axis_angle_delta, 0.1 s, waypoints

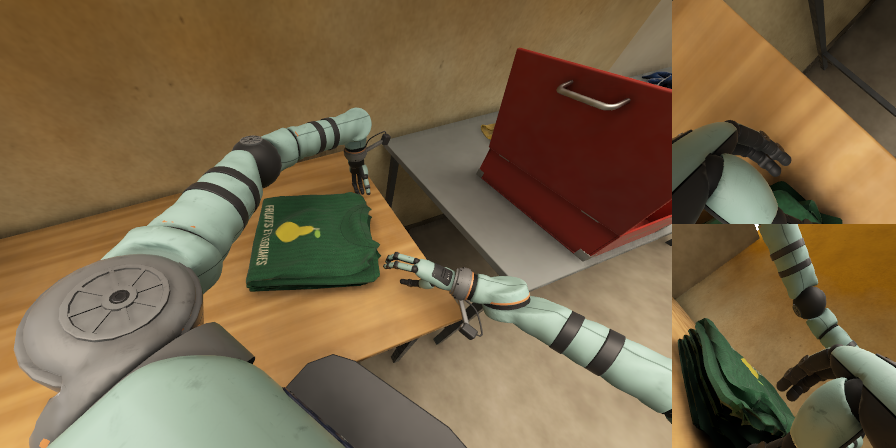R 390 87 78, -6 74 -67, -6 67 74, 51, tips 13 8 104, 18 71 105, 4 71 105. L 604 285 72, -39 -52 -76, -45 -60 65, 55, tips 13 -6 105, 18 -73 106, 3 -73 105. Base. Head 33 44. Camera 132 46 556, 50 39 -77, 54 -84 -7

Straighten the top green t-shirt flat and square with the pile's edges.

right position: 0.3 -0.6 0.8; rotation: -0.52 0.06 -0.85 1.2; gripper: 5.5; thumb: 0.0 -0.1 0.0; index: 0.0 0.2 0.0; middle: 0.0 0.2 0.0
left position: 0.5 0.1 0.3; rotation: 0.75 -0.58 -0.31 1.6; gripper: 5.6; thumb: 0.0 0.0 0.0; index: 0.0 -0.1 0.0; middle: 0.0 -0.1 0.0
base: 0.0 0.0 0.0
head: -0.1 0.0
